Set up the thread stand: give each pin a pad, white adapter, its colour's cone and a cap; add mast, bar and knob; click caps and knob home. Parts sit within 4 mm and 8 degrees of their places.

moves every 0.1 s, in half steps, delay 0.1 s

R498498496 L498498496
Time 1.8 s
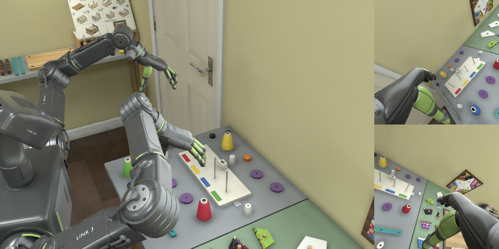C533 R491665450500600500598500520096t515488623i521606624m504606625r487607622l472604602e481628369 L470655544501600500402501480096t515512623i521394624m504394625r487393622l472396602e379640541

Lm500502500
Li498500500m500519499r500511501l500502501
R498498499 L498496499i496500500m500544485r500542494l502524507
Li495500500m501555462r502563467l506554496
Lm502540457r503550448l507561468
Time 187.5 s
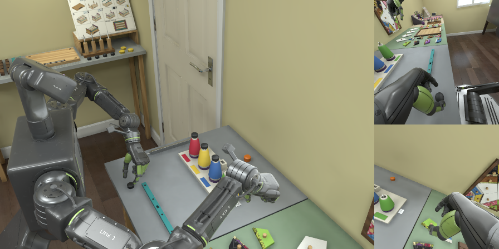C533 R548699449488595528591499541023t515520624i515573625m507543574r490540566l478539559e481673370 L440737513468589467428499569025t515481625i515426625m506456574r490460566l478461559e385677597

Le500500500
hold
hold
hold
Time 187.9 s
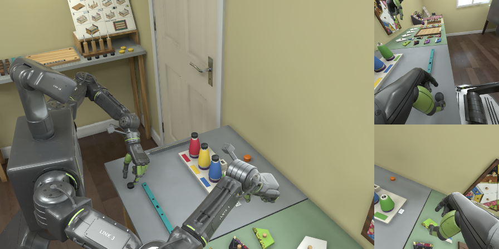C533 R548699449488595528591499541023t515520624i515573625m507543574r490540566l478539559e481673370 L440737513468589467428499569025t515481625i515426625m506456574r490460566l478461559e385677597

L497500500
L498504503
L498508503
L498510503
L497510500
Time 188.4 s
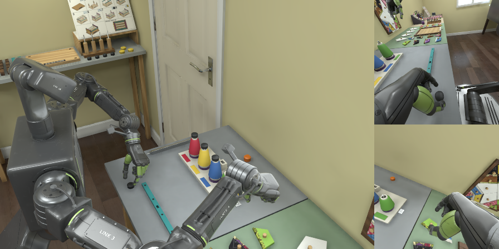C533 R548699449488595528591499541023t515520624i515573625m507543574r490540566l478539559e481673370 L440739513468589467428499569025t515481625i515426625m506456574r490460566l478461559e385677596

L498510499
L498508499
L500508500
L500508500
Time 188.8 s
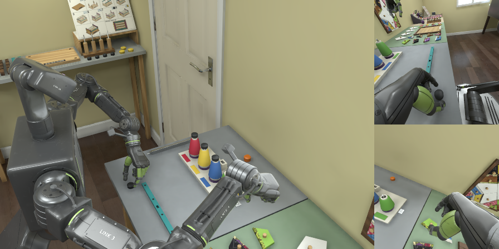C533 R548699449488595528591499541023t515520624i515573625m507543574r490540566l478539559e481673370 L440741513468589467428499569025t515481625i515426625m506456574r490460566l478461559e385678596

L498510499
L497510500
L497508500
L498508499
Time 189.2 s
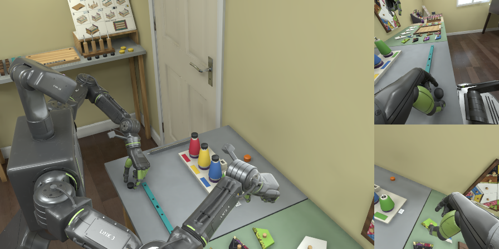C533 R548699449488595528591499541023t515520624i515573625m507543574r490540566l478539559e481673370 L440743513468589467428499569025t515481625i515426625m506456574r490460566l478461559e385679596

L498508499
L497498500
hold
L498498499i499500500
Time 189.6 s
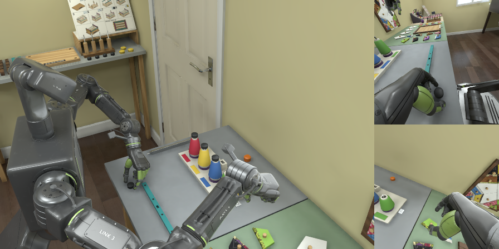C533 R548699449488595528591499541023t515520624i515573625m507543574r490540566l478539559e481673370 L440744513468589467428499569025t515481625i515426625m506456574r490460566l478461559e386679596

hold
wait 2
Lt500491500i500508500
Lt500487500i501512500
Lt500488500i501513500
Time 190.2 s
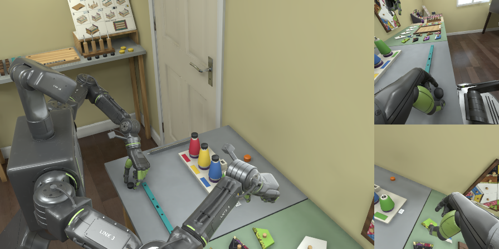C533 R548699449488595528591499541023t515520624i515573625m507543574r490540566l478539559e481673370 L440744513468589467428500569018t515476625i515429626m506456574r490460566l478461559e386679596

Lt500497499i500504499
L498494499t500495498i500505498m500500497r500500498l501500498
L498482499501498498500t500496498i500503498r500500497
L508464499501492498500m500500497r500500497l501500497
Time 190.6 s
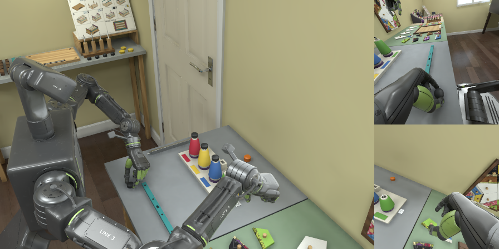C533 R548699449488595528591499541023t515520624i515573625m507543574r490540566l478539559e481673370 L440743513468589467427499569013t515473625i515434625m507456572r490460565l479461558e385679596

L533452494500482500500m500500497r500500497
L559448490500474500500r500499498l500499498
L581454486500468500500
L594460486500464500500
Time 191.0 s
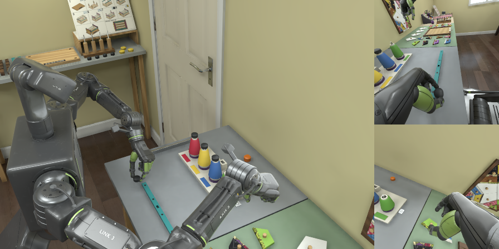C533 R547699449488595528591499541023t515520624i515573625m507543574r490540566l478539559e481673370 L452732511475589462416500554013t515473624i515433625m507456569r490459561l479460555e390677596

L596464485500462500500
L596466485500462500500e567494489
L596466485500462500500e570494484
L596466485501462498500t500496499i501505499m500500499r500499499e571494479
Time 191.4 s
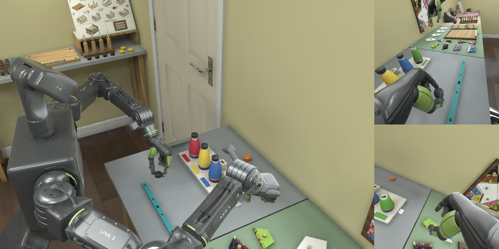C533 R548699449488595528591499541023t515520624i515573625m507543574r490540566l478539559e481673370 L471726508485589457406500533013t515473624i515433625m507456569r490459561l479460555e401676594

L596466485501462498500t500495499i501506499m500500498l500500499e572494475
L596466485501462498500t501494499r499499498e574496469
L596466485500462500500i501506499m500500498r499499498l500499498e575494463
L595466484500462500500t501493499i501507499m500500498r500499498e573492459
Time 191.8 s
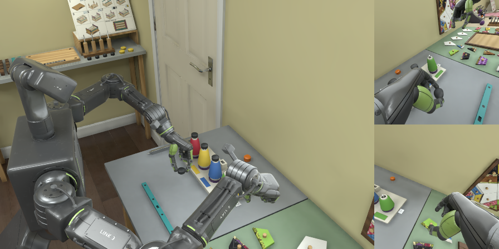C533 R548699449488595528591499541023t515520624i515573625m507543574r490540566l478539559e481673370 L493719505497589455400500506013t515472624i515433625m507456567r490458560l479460554e417675589

L595466484501462498500e572492453
L596466485501462498500r500500499l500500499e571486448
L596468485501464498500
L589472485501466498500
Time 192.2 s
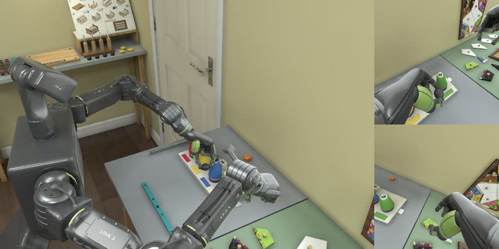C533 R548699449488595528591499541023t515520624i515573625m507543574r490540566l478539559e481673370 L515712502510589456402500478012t515472624i515434626m507456565r490458558l478459553e433672579

L575480487501470498500
L555490492500478500500
L530502496498488499500t501494498i501506498m500499499
L513510499t500497499i500504499m500499500
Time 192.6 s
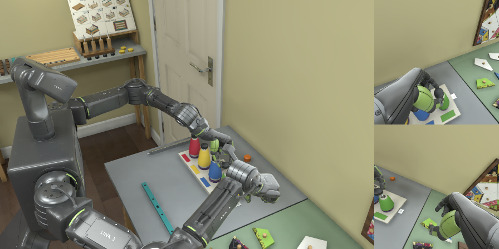C533 R548699449488595529591499541023t515520624i515573625m507543574r490540566l478539559e481673370 L530708499518589458408500460012t515472624i515434626m507456565r490458558l478459552e445671567

L502508501501498498500m500500501r500500501l501501501
L499502502m500501502r500501502l501501502
Lt501496499m500501502
Lm500500502
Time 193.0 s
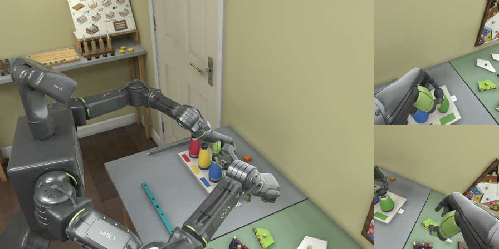C533 R548699449488595529591499541023t515520624i515573625m507543574r490540566l478539559e481673370 L531710499519589459409501458013t515473624i515433625m507456566r490459559l479460554e446672565

hold
hold
hold
L498502499
L498506496
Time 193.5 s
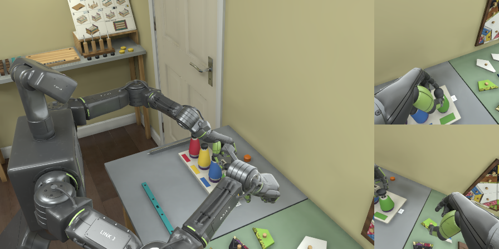C533 R548699449488595529591499541023t515520624i515573625m507543574r490540566l478539559e481673370 L531710499519589459409501459013t515473624i515433625m507456567r490459560l479460554e446672565

L497510498
L497510500
L499508502
L499506502
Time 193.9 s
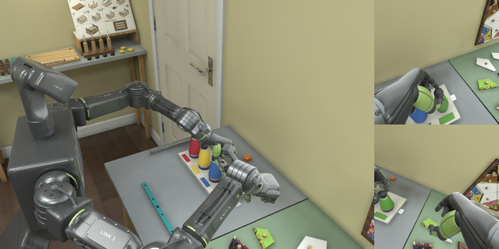C533 R548699449488595529591499541023t515520624i515573625m507543574r490540566l478539559e481673370 L531713498519589459409501459013t516473624i515433625m507456568r490459560l479460554e446673565

L496508502e499496502
L496512502t499497500r500500501
L499512502
L499508502
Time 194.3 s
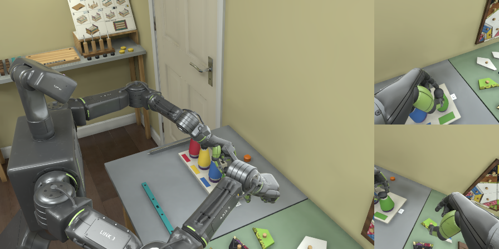C533 R548699449488595529591499541023t515520624i515573625m507543574r490540566l478539559e481673370 L531715498519589459409501459013t515473624i515434625m507456568r490459560l479460554e446673565

L497504500t500494499
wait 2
Lt500497500i500502500
Lt500501500i500501500
Lt500503500i500498500
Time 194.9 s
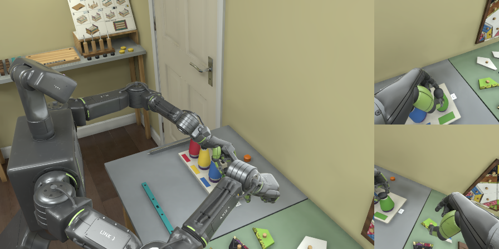C533 R548699449488595529591499541023t515520624i515573625m507543574r490540566l478539559e481673370 L531715498519589459409501459014t515474625i515434625m507456568r490459561l479460554e446674565

Lt500505500i500496500
Lt500507500i500492500m500500502r500500501l500500501
Lt500505500r500500502l500500502
Lm500501505l500500503
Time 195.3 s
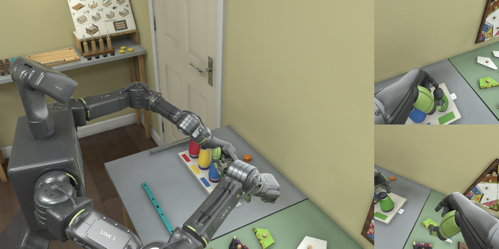C533 R548699449488595529591499541023t515520624i515573625m507543574r490540566l478539559e481673370 L531716498519589459409500459023t515480625i515428625m507456569r490459561l479460555e446674565

Lr500500502l500500502
Lm499500504r500500502l500500502
Lr500500502
Lr500500502
Lt500499500l501501501
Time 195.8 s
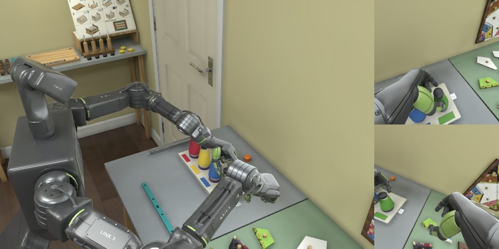C533 R548699449488595529591499541023t515520624i515573625m507543574r490540566l478539559e481673370 L531716498519589459409501459025t515481625i515425625m506457574r490459564l478460558e446674565

L497492500r500501501
L496480502r500501501
L492466504500504500500
L483458510502510501500
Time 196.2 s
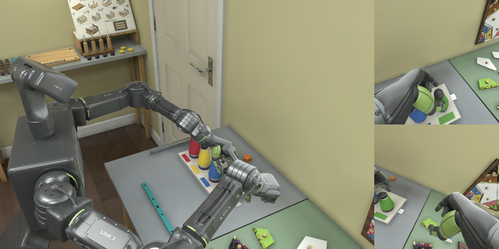C533 R548699449488595529591499541023t515520624i515573625m507543574r490540566l478539559e481673370 L531713498519589459409501459025t515481625i515425625m506456574r490460566l479461559e446673565

L464466519504520501500
L442486530506530502500
L427506537506536502500
L425516537508536503500
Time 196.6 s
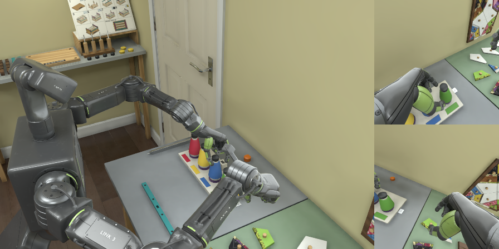C533 R548699449488595529591499541023t515520624i515573625m507543574r490540566l478539559e481673370 L522709503511591460403501475025t515480625i515425625m506456574r490460566l479461559e441670572

L426518536509536501500e444500548
L427518537509536501500e440500546
L428520540507536500500e437500544
L429522541507536500500e439506538
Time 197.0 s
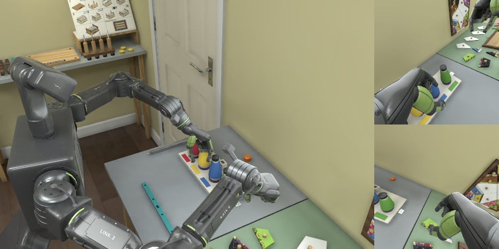C533 R548699449488595529591499541023t515520624i515573625m507543574r490540566l478539559e481673370 L506713511500594465400501502025t515480625i515425625m506456574r490460566l479461559e428670583

L430520543508538499500e436506535
L433520546508538499500
L437520551508536499500
L439522555508536499500
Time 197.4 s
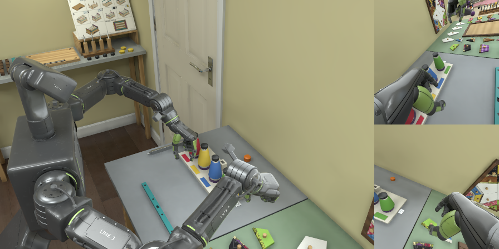C533 R548699449488595529591499541023t515520624i515573625m507543574r490540566l478539559e481673370 L491718521493596472404501528025t515480625i515425625m506456574r490460566l479461559e414671591

L442520557508538496500
L446520559508538496500
L449520565508536496500
L453520567508536496500
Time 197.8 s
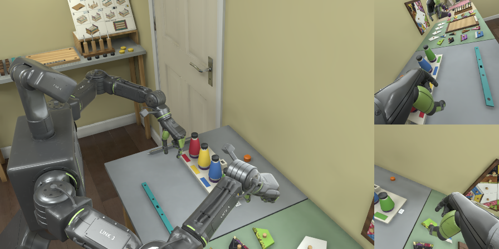C533 R548699449488595529591499541023t515520624i515573625m507543574r490540566l478539559e481673370 L479723534489597480415501553025t515480625i515425625m506456574r490460566l479461559e400673595

L456520569507538493500
L459520569507538493500
L459522569507536493500
L459522569507536493500
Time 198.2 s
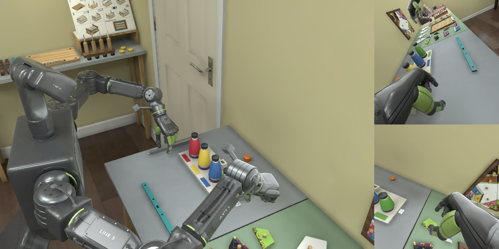C533 R548699449488595528591499541023t515520624i515573625m507543574r490540566l478539559e481673370 L469729552489599490435501576025t515480625i515425625m506456574r490460566l479461559e388675597

L462522564506536492500
L468522556505532493500
L475524539503522495500
L484522523502512497500
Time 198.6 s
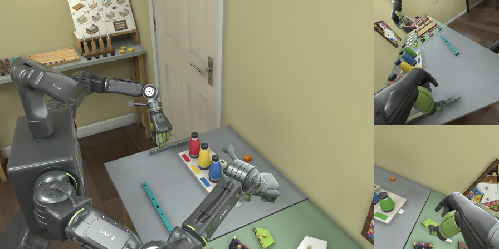C533 R547699449488595528591499541023t515520624i515573625m507543574r490540566l478539559e481673370 L463733563492600495452501588025t515480625i515425625m506456574r490460566l479461559e384675597

L493516510
hold
hold
hold
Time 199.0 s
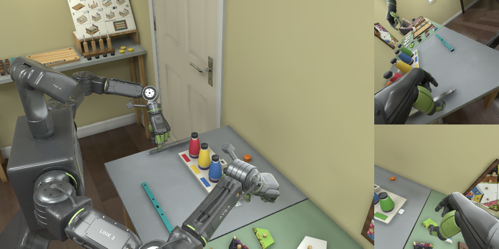C533 R548699449488595528591499541023t515520624i515573625m507543574r490540566l478539559e481673370 L462737565492600496455500589025t515480625i515425625m506456574r490460566l479461559e383676597

L498498499500502500500
hold
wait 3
L500496497
hold
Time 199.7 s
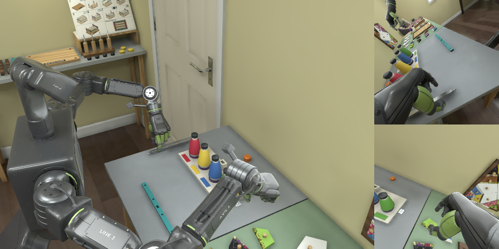C533 R548699449488595528591499541023t515520624i515573625m507543574r490540566l478539559e481673370 L461737566492600496456500590025t515480625i515425625m506456574r490460566l479461559e384676597

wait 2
L497500500t500494500i500505500
L498504503e504494501
L498508503t500494500i500505500
L499508502501502498500t500495500i500505500
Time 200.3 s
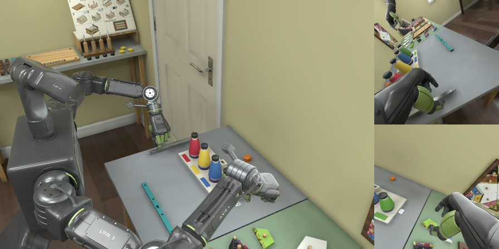C533 R548699449488595528591499541023t515520624i515573625m507543574r490540566l478539559e481673370 L461737566492600496456500590019t515476625i515428626m506456574r490460566l479461559e384676597

L497508500i500505500
L498508499t500497499i500504499
L498508499t500492498i500507498m500500497r500500498l500500498
L498508499t500497499i500503499m501500500r499500500l500500501
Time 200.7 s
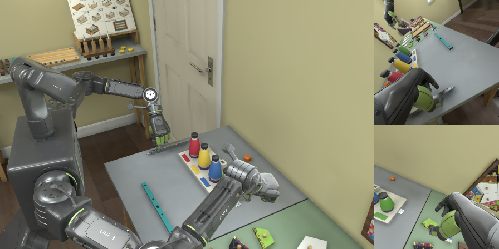C533 R548699449488595528591499541023t515520624i515573625m507543574r490540566l478539559e481673370 L461739566492600496457500590011t515471625i515434625m506456574r490460566l479461559e384676597

L498510499t500495499i500505499m500500498r500500498l500500499
L498510499m500500497r500500497l501500497
L498508499l501500497
L498508499t500506501i500496501m500500502r500500502l500500502
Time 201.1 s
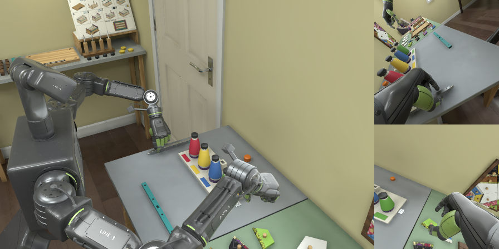C533 R548699449488595528591499541023t515520624i515573625m507543574r490540566l478539559e481673370 L461742566492600496457500590002t515465623i516440624m506456570r490460563l479461557e385677597

L498508499i499495502m500501503r500500502l500500502
L498508499m500500503r500500502
L498508499m500500502r500500501l500500501
L498510499
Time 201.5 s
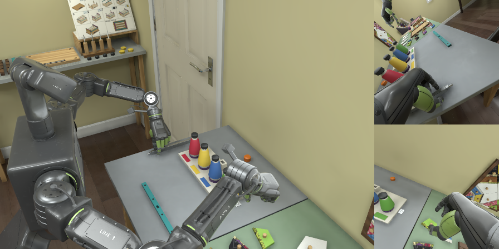C533 R548699449488595528591499541023t515520624i515573625m507543574r490540566l478539559e481673370 L461744566492600496457500590009t515471624i515435626m506457573r490460565l479461558e385677596

L498498499
hold
Li500499500
hold
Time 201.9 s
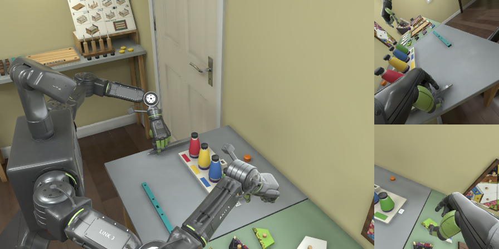C533 R548699449488595528591499541023t515520624i515573625m507543574r490540566l478539559e481673370 L461744566492600496457500590010t515472624i515435626m506457574r490460566l479461559e385677596

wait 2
Lt500496500i500505500
L498496499502498501500
Lt500496500i501506500
L498498499500500500500t500496500i501506500
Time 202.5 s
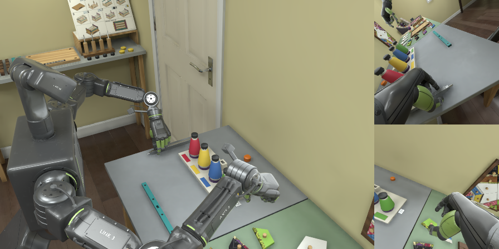C533 R548699449488595528591499541023t515520624i515573625m507543574r490540566l478539559e481673370 L461744566492600496456500590006t515469624i515438626m506457574r490460566l479461559e385677596

L498498499i501506500
Lt500497500i501506500
Lt499500500i500502499
L500496500t500494498i501506497m500500499
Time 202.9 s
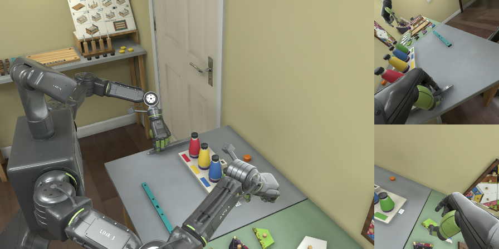C533 R548699449488595528591499541023t515520624i515573625m507543574r490540566l478539559e481673370 L461744566492600496456500590001t515466624i516444626m506457574r490460566l479461559e385677596

L500486500t501488496i502511495m500500497r500500497l501500498
L503470500t501485495i502514495
L504450501498498499500m500500497r500500497l501499497
L509432504497496498500t501487496m500500497r500500497l501500497
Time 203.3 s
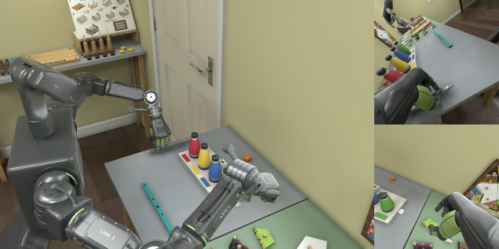C533 R548699449488595528591499541023t515520624i515573625m507543574r490540566l478539559e481673370 L462741566492600496456500590000t515465624i516445625m506457572r490460564l479461558e385676597

L516422509489492495500m500500497r500500497l501500498
L522416513484488491500m500500497r500500497l500500498
L529418518481486489500
L535420520481486489500t502486495m500500497r500499497l500500498
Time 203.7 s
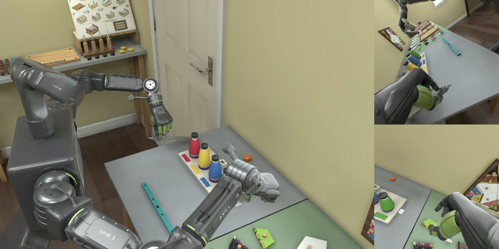C533 R548699449488595528591499541023t515520624i515573625m507543574r490540566l478539559e481673370 L465726568496599489451508587000t515465624i516445625m506457568r490460560l479461555e383674597

L540428523480486491500
L544430524480486491500m500500497l500499498
L544430524481486489500e527492500
L541426522483486490500t502487496m500499498r499499499e527484500
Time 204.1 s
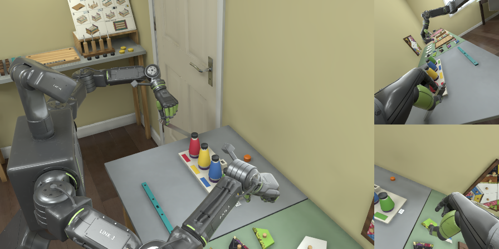C533 R548699449488595528591499541023t515520624i515573625m507543574r490540566l478539559e481673370 L474710573505596474443524579000t515465624i516445626m507457565r491459558l479460553e387673597

L533422519490490493500e528484498
L527422510497494498500m500499499r499499499l500499499
L527430490498484499500
L528442468500472500500
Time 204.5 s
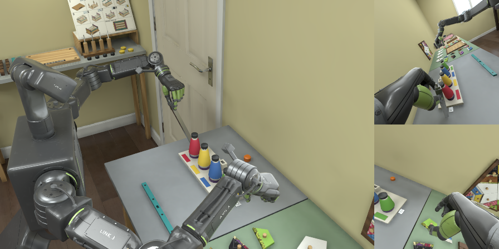C533 R547699449488595528591499541023t515520624i515573625m507543574r490540566l478539559e481673370 L483694577512593466439534572000t516465624i516445626m507455563r490459557l478459552e392670596

L531460453503466500500r500498499
L537474445503462500500
L540484440500462500500
L543486440500462500500
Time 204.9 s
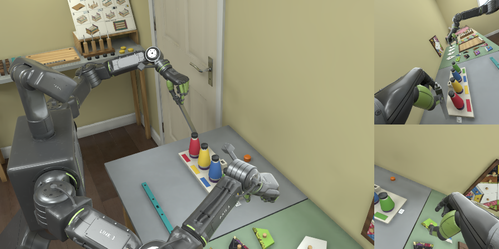C533 R547699449488595528591499541023t515520624i515573625m507543574r490540566l478539559e481673370 L490685568519594471424533555000t516465624i516445626m507455563r490457556l478459551e391667596

L544488438500462500500
L542488437500462500500e525478496
L541488438500462500500e536468491
L541486438500462500500e545470488
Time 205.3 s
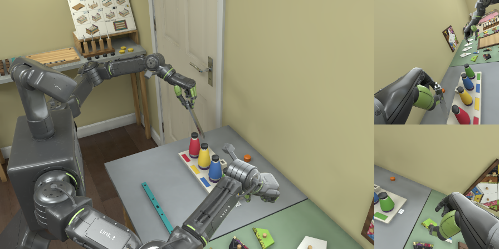C533 R548699449488595528591500541023t515520624i515573625m507543574r490540566l478539559e481673370 L500683555526594478411533532000t516465624i516445626m507455563r490457556l478459551e396664596

L541488438500462500500
L543486440501460498500
L544488441501460498500
L544486441501460498500
